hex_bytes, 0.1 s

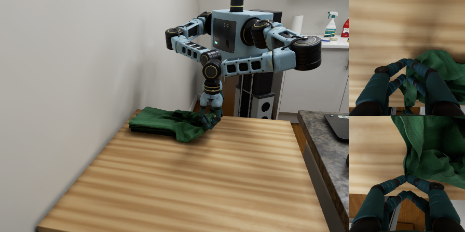R 168 486 1120, 9 100 -2, -97 10 22, 0, tips 18 -7 128, 19 7 128, -19 5 127, -19 -5 128. L 133 487 957, -1 100 0, -98 -1 22, 0, tips 18 5 131, 19 -5 132, -19 -8 130, -19 8 130. Base. Camera 1425, -1 43 90, 100 2 0

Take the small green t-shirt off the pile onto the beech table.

7FE7F486D800800800FFF8008008008008008008008008008008008008017EC869800800800FFF800800800800800800800800800800800800800800800
